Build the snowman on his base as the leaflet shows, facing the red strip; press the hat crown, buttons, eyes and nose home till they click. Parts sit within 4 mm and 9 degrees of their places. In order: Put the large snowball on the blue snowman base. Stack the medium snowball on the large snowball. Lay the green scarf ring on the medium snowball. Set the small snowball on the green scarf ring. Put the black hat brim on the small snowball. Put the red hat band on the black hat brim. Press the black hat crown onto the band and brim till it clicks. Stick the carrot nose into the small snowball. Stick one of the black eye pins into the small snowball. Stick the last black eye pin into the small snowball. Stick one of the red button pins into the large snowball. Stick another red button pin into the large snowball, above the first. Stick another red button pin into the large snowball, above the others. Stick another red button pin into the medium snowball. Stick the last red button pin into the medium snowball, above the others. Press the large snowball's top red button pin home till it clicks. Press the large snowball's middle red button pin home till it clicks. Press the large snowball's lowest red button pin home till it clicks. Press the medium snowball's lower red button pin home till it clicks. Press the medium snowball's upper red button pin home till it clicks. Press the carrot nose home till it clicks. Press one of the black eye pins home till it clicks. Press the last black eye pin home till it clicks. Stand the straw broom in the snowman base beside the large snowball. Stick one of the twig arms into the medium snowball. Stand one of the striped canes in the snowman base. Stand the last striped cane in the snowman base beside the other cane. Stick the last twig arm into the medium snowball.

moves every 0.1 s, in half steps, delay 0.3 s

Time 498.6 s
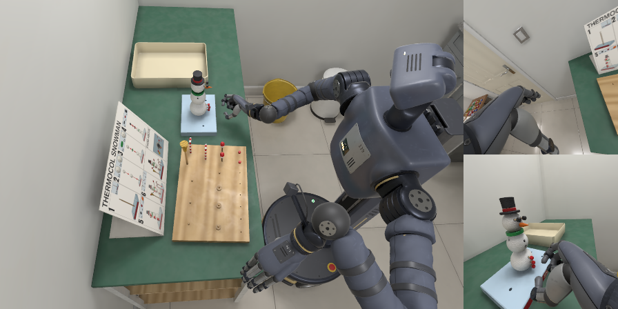C556 R506746469425566499475473593017t517525606i517569608m507544574r490540566l478539560e612734494 L530684294500600500588500547096t515512623i521394624m504394625r487393622l472396602e599668248

R514494460522472478500
R514494460520474481500
R513496458520474481500
R512498459522474480500e471488507
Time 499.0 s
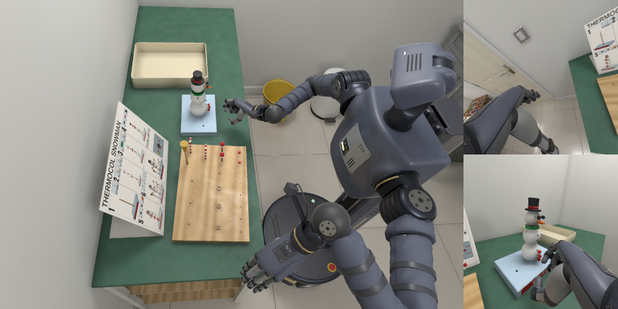C556 R510745460436577496453465581017t517525606i517569608m507544574r490540566l478539560e609730498 L530683294500600500588500547096t515512623i521394624m504394625r487393622l472396602e599667248

R512498461522474480500e467488504
R512498459520474479500
R512500459520474479500
R512502459522474480500
